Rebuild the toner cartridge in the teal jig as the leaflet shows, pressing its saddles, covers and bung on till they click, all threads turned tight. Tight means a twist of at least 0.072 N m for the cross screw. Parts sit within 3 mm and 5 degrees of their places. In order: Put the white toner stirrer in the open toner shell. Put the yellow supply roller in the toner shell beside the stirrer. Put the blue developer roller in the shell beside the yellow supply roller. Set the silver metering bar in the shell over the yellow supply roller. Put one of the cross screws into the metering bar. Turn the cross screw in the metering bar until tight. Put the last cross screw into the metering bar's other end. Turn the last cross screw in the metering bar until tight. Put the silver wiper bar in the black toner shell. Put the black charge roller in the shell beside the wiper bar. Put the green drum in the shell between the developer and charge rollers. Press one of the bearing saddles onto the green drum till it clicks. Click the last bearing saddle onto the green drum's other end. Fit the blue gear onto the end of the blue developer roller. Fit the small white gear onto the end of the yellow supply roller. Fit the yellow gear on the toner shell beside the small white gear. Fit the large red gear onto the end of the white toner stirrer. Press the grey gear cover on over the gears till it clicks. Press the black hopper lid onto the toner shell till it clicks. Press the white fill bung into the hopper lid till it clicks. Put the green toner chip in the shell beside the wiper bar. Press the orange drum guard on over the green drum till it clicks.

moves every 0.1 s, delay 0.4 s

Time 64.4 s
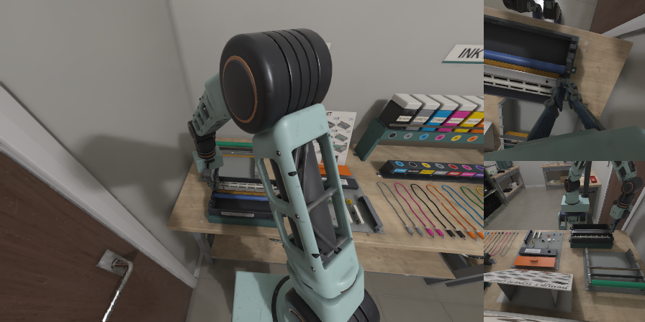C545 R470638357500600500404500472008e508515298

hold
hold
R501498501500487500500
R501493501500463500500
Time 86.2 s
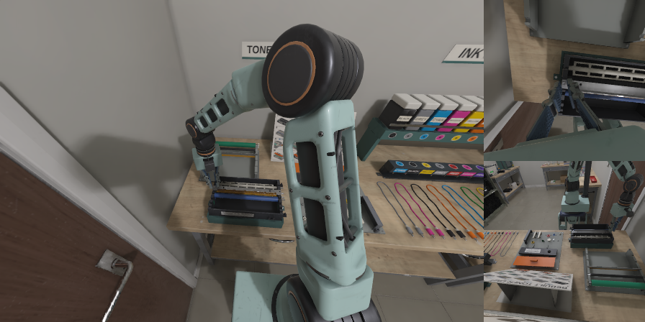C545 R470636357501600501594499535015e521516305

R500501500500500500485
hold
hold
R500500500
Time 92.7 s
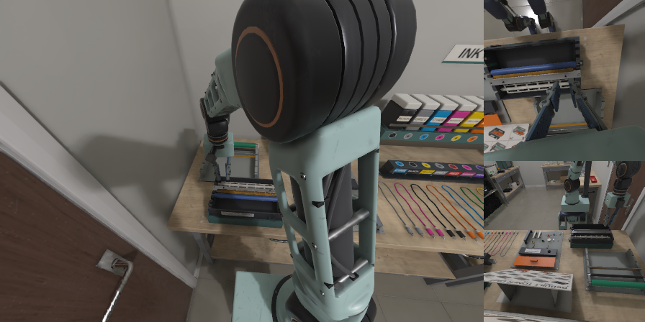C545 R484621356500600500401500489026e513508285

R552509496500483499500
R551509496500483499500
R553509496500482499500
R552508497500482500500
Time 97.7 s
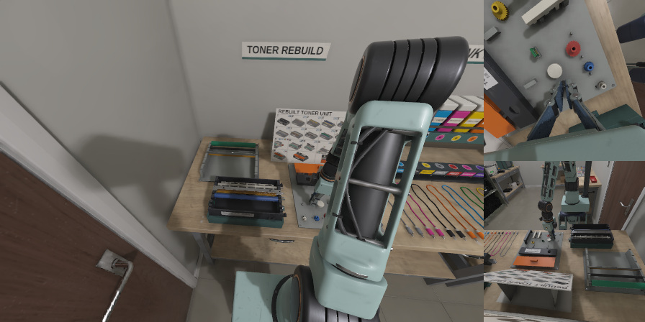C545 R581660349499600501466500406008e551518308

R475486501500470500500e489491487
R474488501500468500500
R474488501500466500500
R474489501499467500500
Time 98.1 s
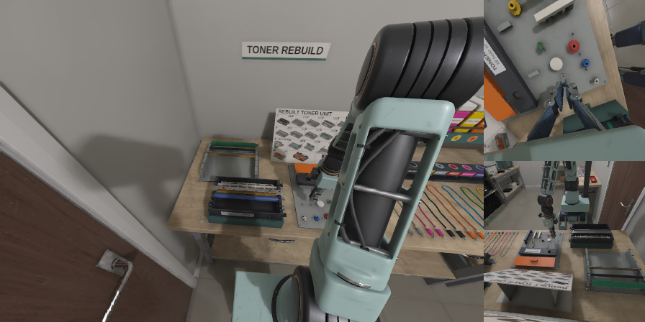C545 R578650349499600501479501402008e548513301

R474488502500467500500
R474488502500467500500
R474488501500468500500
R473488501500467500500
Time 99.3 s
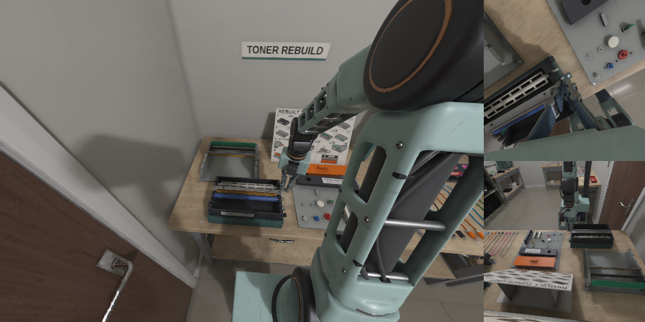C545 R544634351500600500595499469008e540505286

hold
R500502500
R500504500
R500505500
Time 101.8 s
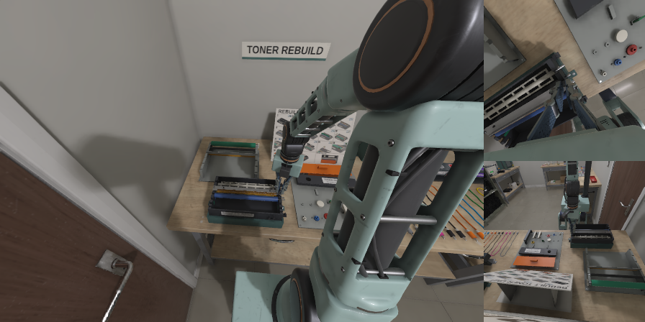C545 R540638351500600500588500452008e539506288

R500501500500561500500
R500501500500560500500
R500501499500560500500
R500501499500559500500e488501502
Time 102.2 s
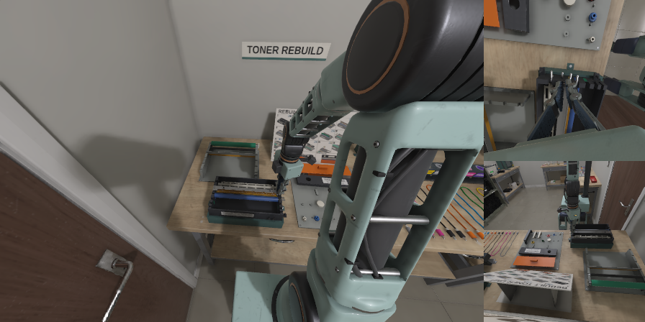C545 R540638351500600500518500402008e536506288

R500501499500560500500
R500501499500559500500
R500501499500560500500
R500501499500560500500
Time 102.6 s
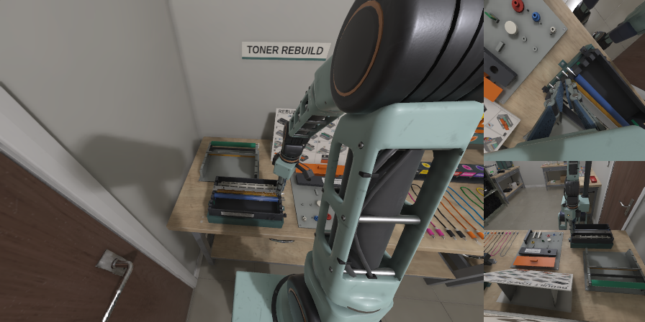C545 R540638351500600501434501425008e532506288

R499501499500561500500
R499501499500559500500
R499501499500555500500
R499501500500535500500
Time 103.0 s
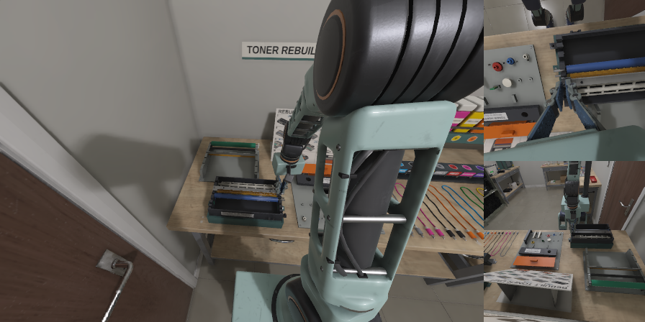C545 R540638351500600501400500504008e528507289

R499501500500513500507
hold
R499501500
hold
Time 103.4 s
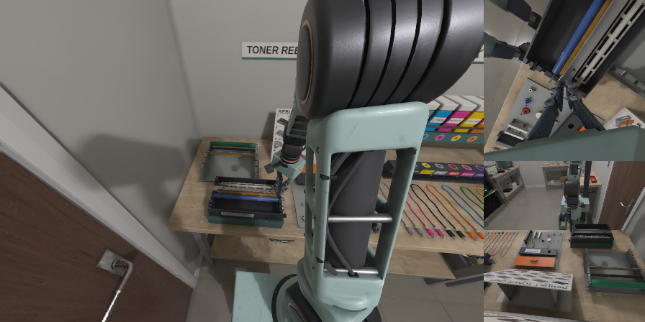C545 R541638351500600500439500580008e523507289

hold
R500502500
hold
R500503500
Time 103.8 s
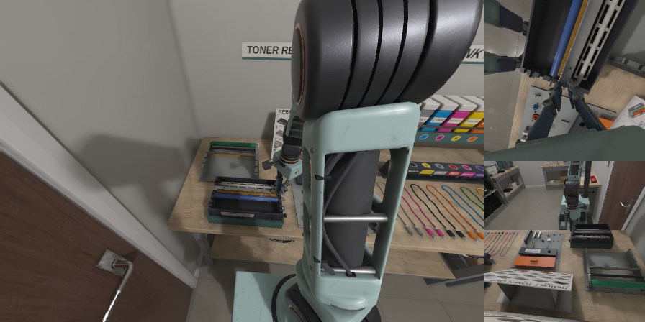C545 R540638351500600500449500586015e523508289

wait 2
R500496500500475500500
R500490500500450500500
R500488500500441500500e510496491
R500491500499440500500
R500496501499440500500
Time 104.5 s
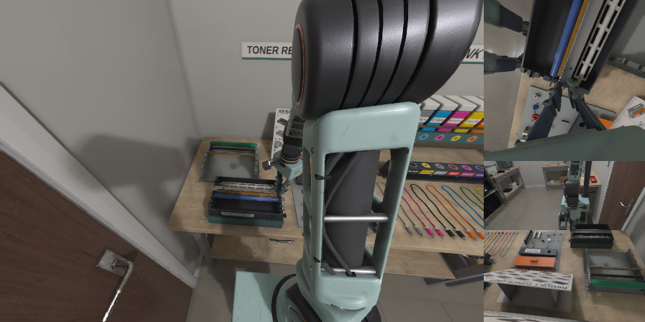C545 R540638351500600500449500586015e523508290

R501499501500440500500
R500500500500441500500
R499500499500440500500
R500500500500439500500
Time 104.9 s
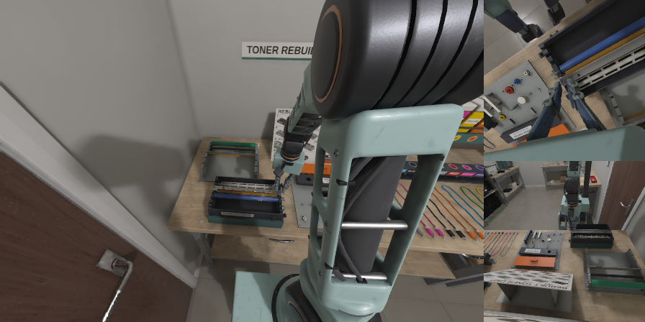C545 R540634351500600500403500523015e527506286

R500500500500440500500
R500502500499440500500
R500504500499441500500
R500508500500440500500
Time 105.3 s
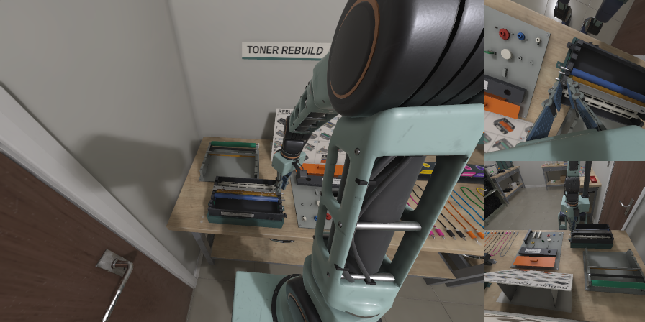C545 R540634351500600500421501438015e531505286

R500510500500439501500
R500509500500440500500e504502506
R500506501500444500500e503502504
R499503499500464500500
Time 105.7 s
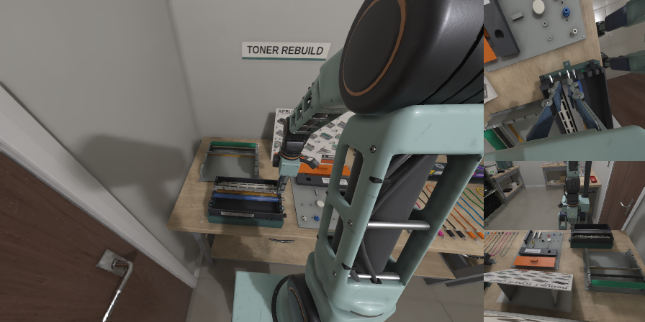C545 R540635351501600500498500400015e534505286

hold
hold
hold
R500501499499500500493
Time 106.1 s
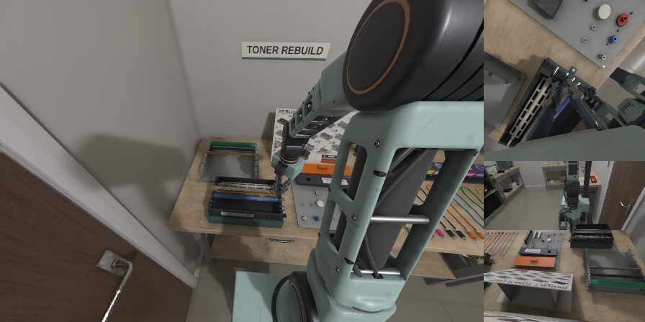C545 R540638351501600501576500435015e536506288

hold
R500502499500501500500
hold
R500501500500505500500
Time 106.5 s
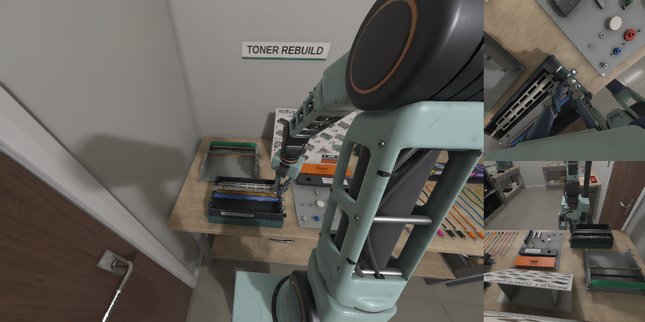C545 R540638351500600501583500444015e537506288

R500501500500525500500
R500501500500548500500
R500501500500558500500
R500501500500560500500
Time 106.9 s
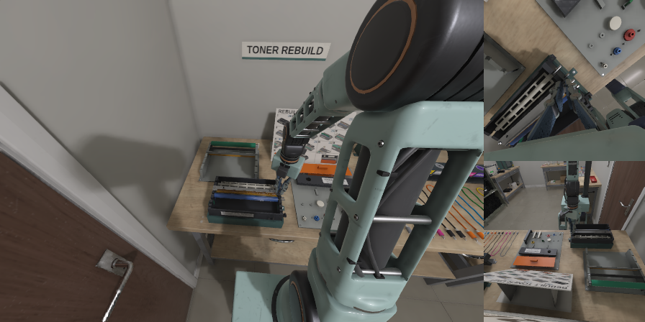C545 R540638351500600501583500444008e537506288

R500501500500562500500
R500501500500562500500
R500501500500561500500
R500501500500561500500
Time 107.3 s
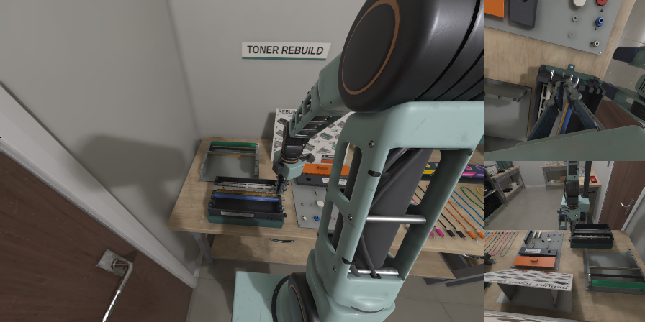C545 R540638351500600501529500404008e535506288

R500501500500560500500e487501501
R500501500500562500500
R500501500500562499500
R500501500500561499500
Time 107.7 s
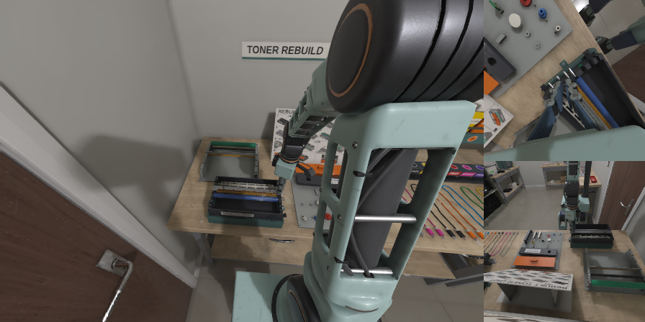C545 R540638351500600500444500417008e532506289

R500501500500560500500
R500501500501560500500
R500500500500560499500
R500500500500557499500e484503501
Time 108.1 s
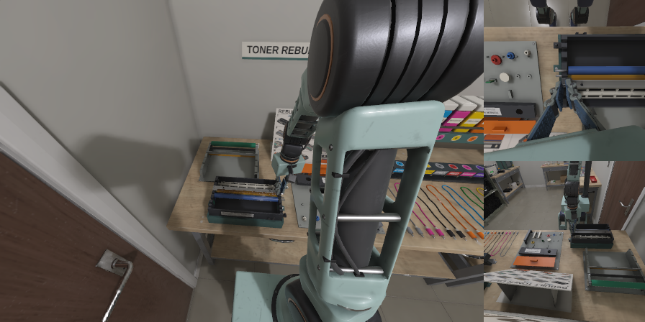C545 R540638351500600500400500493008e527507289

R500500500500536500500
R500500500501513500507
hold
hold
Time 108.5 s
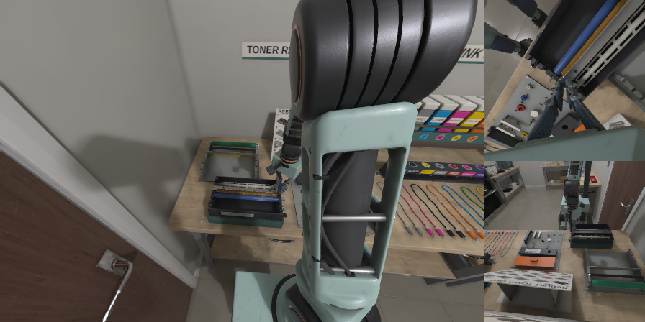C545 R540638351500600500432500573008e522508290

hold
R500500500500496500500
R500495500500475500500
R500489500499453500500
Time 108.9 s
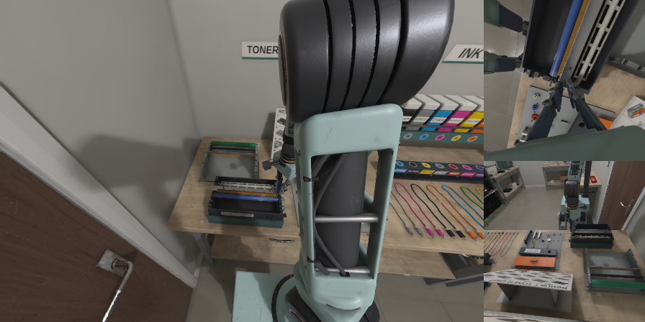C545 R540638351500600501449500586014e520508290

R500488500499443500500
R500492500500440500500
R500496500500439500500
R500499500500441500500
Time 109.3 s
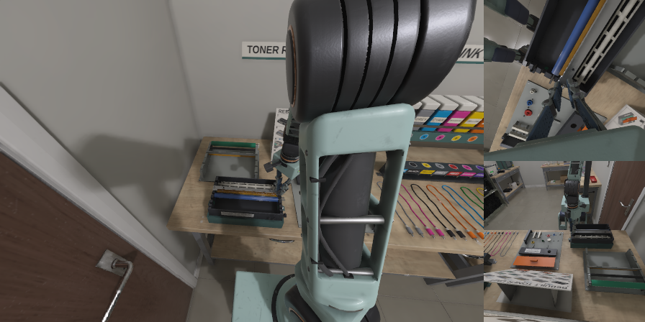C545 R540637351500600500429500570015e521508289

R499500500500441500500
R500500500499441500500e504500500
R500500500499439500500
R500501500500441500500
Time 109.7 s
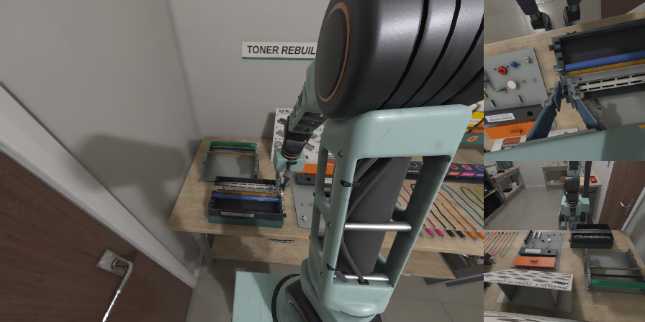C545 R540634351500600500401500489015e527506286

R500502500500439500500
R500504500500441500500
R500508500500441500500
R500510500500440500500
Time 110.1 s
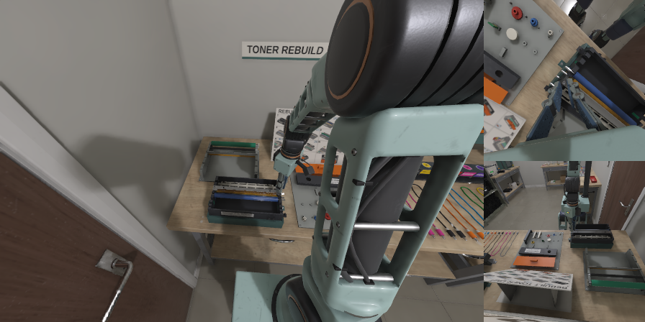C545 R540633351501600500446500416015e530505286

R500509500499441500500
R500506500499444500500
R500503500500465500500
R500501499500487501500
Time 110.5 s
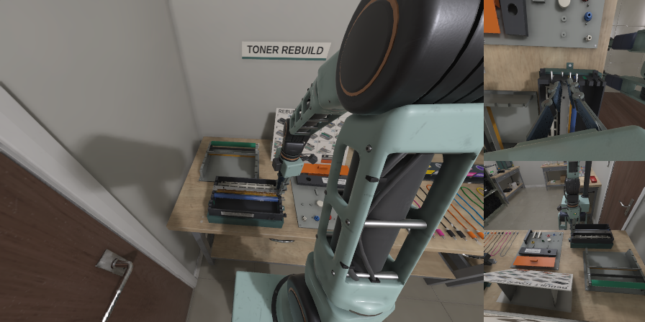C545 R540636351501600501532500405015e533505286

hold
R500501499
R500501499500501499493
hold
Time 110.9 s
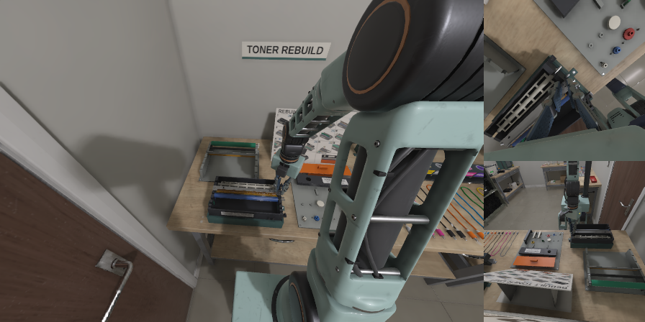C545 R540638351501600501583500444015e536506288

hold
hold
R500501500500504500500
R500501500500525500500
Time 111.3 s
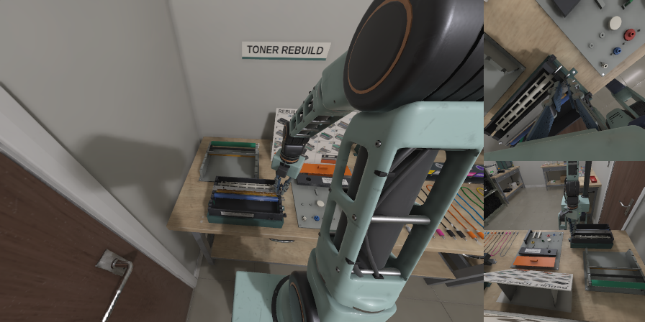C545 R540638351500600501583500444013e536506288

R500501500500547500500e490500502
R500501500500559500500
R500501500500560500500
R500501500500561500500
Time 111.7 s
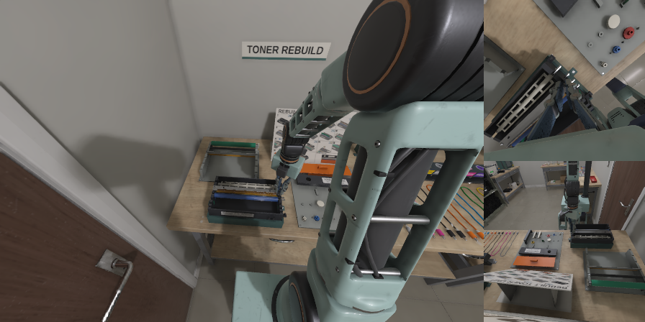C545 R540638351501600500579500439008e536506288

R500501500500560500500
R500501500500561499500
R500501500500561499500
R500501500500561500500e487501501
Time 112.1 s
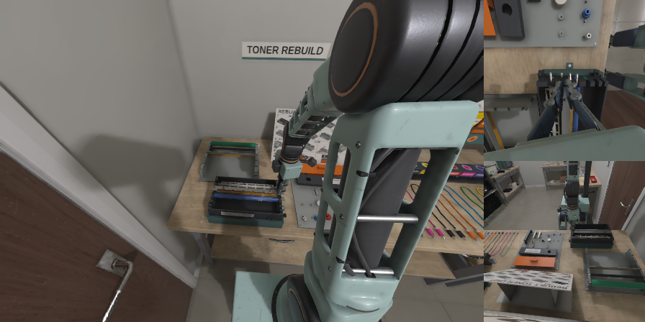C545 R540638351500600500507500400008e532506289

R500501500501560500500
R500501500500560500500
R500500500500561500500
R500500500500560499500
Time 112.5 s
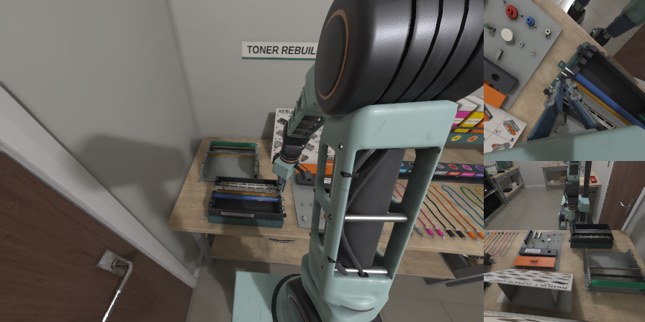C545 R540638351500600500426500433008e529507289

R500500500500560499500
R500500500500560500500e483504501
R500500500501556500500
R500500500501535499500
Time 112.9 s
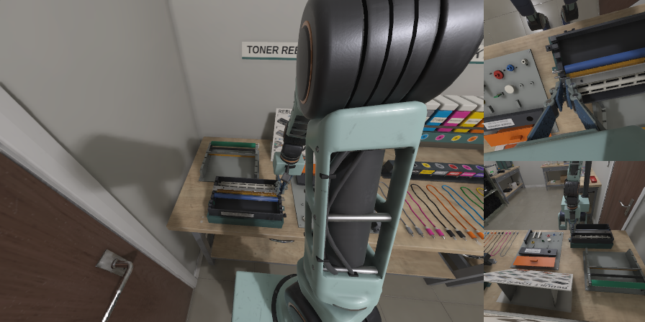C545 R540638351500600500401500516008e524507289

R500500500500512500507
R500500500500502500500
hold
hold
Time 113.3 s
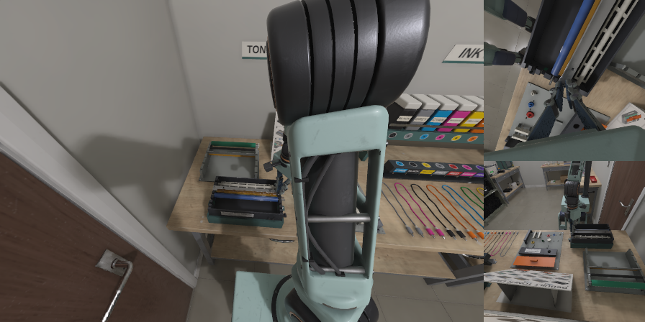C545 R541638351500600500445500583008e518509290

R500500500500496500500
R500495500500475500500
R500489500500453500500
R500488500500442500500
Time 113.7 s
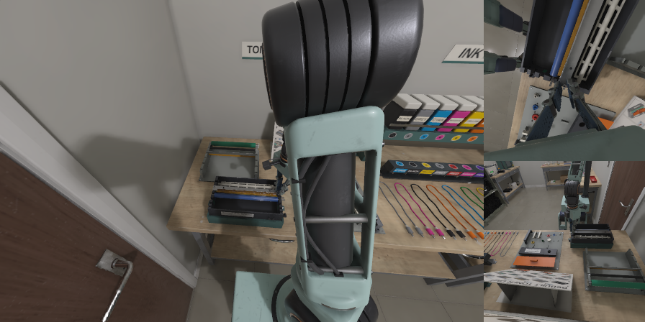C545 R541638351500600500449500586015e517509290

R500491500499441500500
R500496500499440500500
R500499500500440500500
R500500500500441500500e506499500
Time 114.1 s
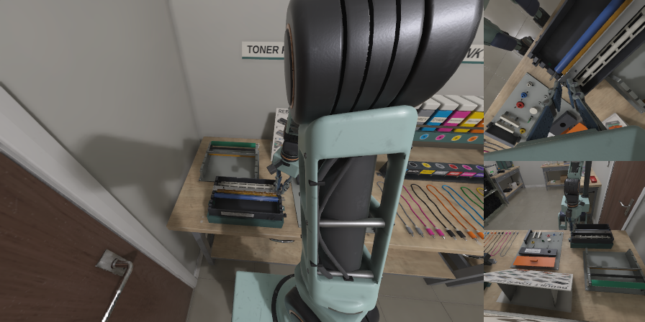C545 R540635351500600501415500553016e520507288

R500500500499440500500
R499501500499441500500
R500501500500441500500
R500502500500441500500
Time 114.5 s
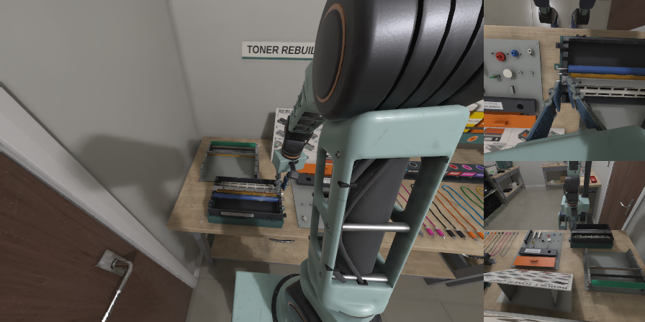C545 R540633351500600501406500467016e526506285

R500504500500441500500
R500508500500441500500
R500511500500440500500
R500509500499440500500
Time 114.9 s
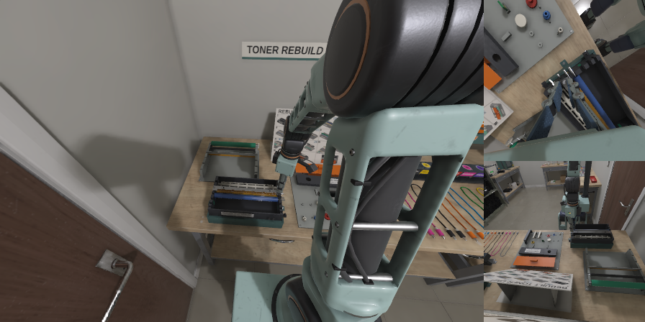C545 R540634351501600500467500406015e529505286

R500506500500443500500e504501504
R500502500500465501500
hold
R500501500500498500500
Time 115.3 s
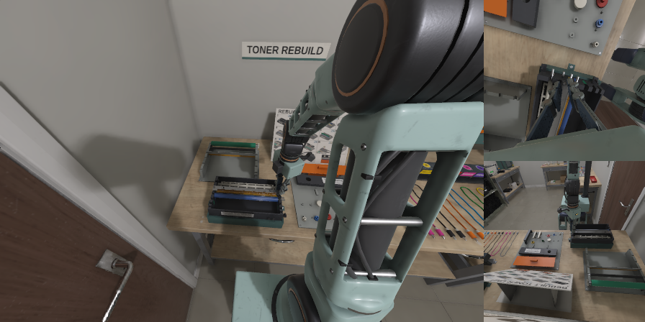C545 R540637351501600500552500414016e533506288

hold
hold
R500501500500501500492
hold
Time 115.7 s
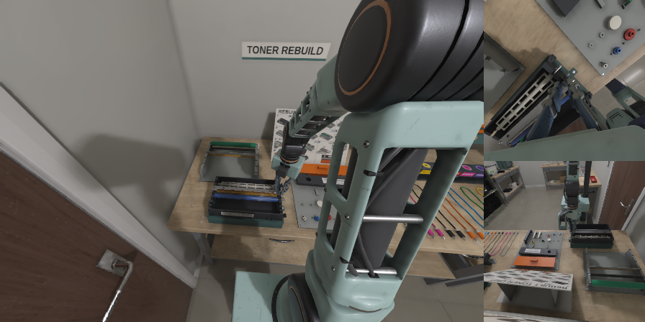C545 R540638351500600500583500444016e534506289

hold
hold
R500500500500504500500
R500501500500525500500
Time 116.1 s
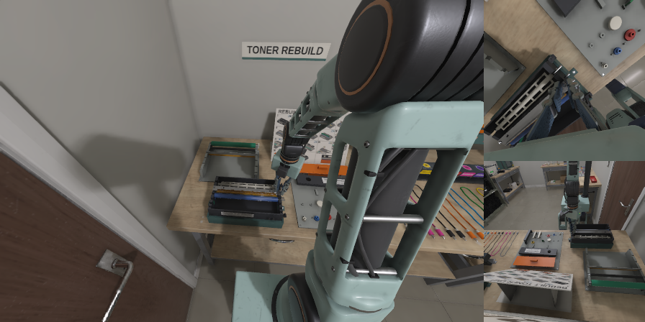C545 R540638351500600501583500444011e534506289

R500501500500547500500
R500501500500558500500
R500501500500560500500
R500501500500561500500
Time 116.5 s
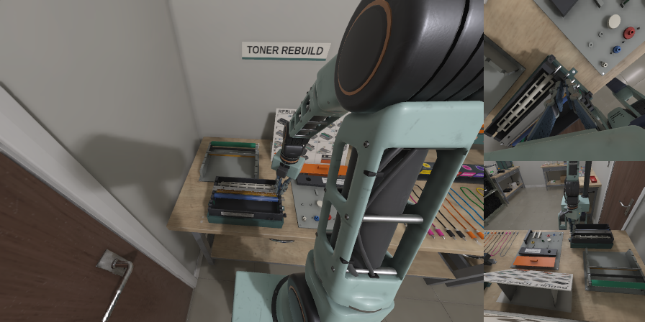C545 R540638351500600500579500439008e534506289

R500501500500560500500
R500501500500559499500e487502501
R500500500500561500500
R500500499500560500500
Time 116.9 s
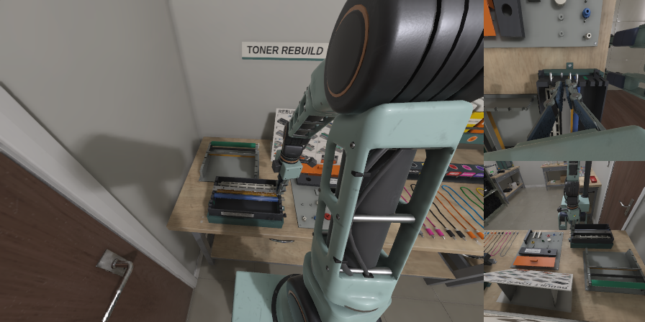C545 R540638351500600500505500400008e531506289

R500500499500559500500
R500500500500560499500e485502501
R500500500500560499500
R500500500500560500500
